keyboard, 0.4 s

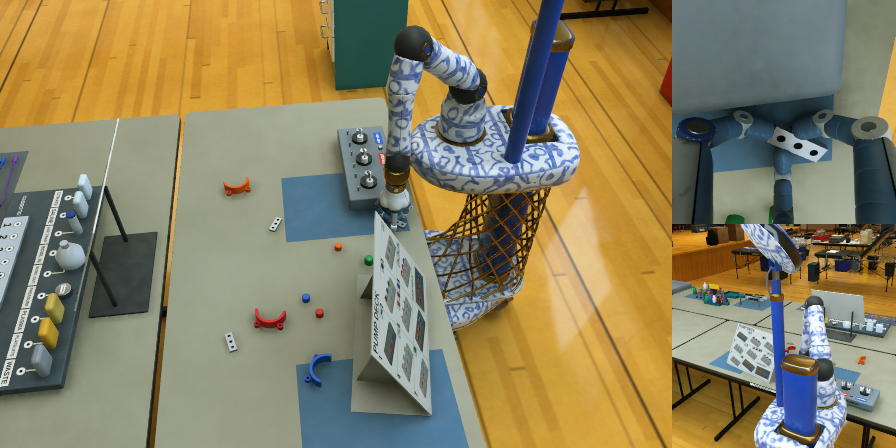R 157 1367 1296, 0 100 0, 85 0 -53, 21, tips 0 -19 131, 17 8 132, -17 8 132. Base. Camera 2166, -1 73 69, 100 1 0

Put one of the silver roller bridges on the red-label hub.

> a4 r68 w5 e8 x15 index -1 1 0
